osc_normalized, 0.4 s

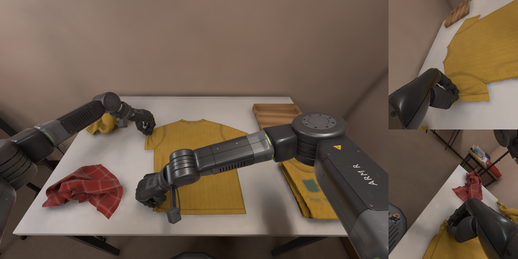R 309 131 800, 0 0 -100, 0 100 0, 0, tips 15 33 123, 21 47 124, 3 46 125, -12 47 122, -28 49 110. L 614 206 805, 0 0 -100, -53 85 0, 0, tips 15 -40 124, 21 -52 126, 5 -51 125, -13 -47 122, -27 -49 109. Base. Head 0 42. Camera 113 2 1346, 69 0 -72, 0 -100 0

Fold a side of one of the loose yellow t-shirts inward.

[-0.002, -0.023, 0.090, 0.000, 0.000, 0.000, 1.00, 0.000, 0.000, 0.000, 0.000, 0.000, 0.000, 0.000, 0.000, 0.000, 0.000, 0.000, 0.000, 0.000, 0.000, 0.000, -0.002, -0.050, 0.184, 0.000, 0.000, 0.000, 1.00, 0.000, 0.000, 0.000, 0.000, 0.000, 0.000, 0.000, 0.000, 0.000, 0.000, 0.000, 0.000, 0.000, 0.000, 0.000, 0.000, 0.000, 0.000, 0.000, 0.000]
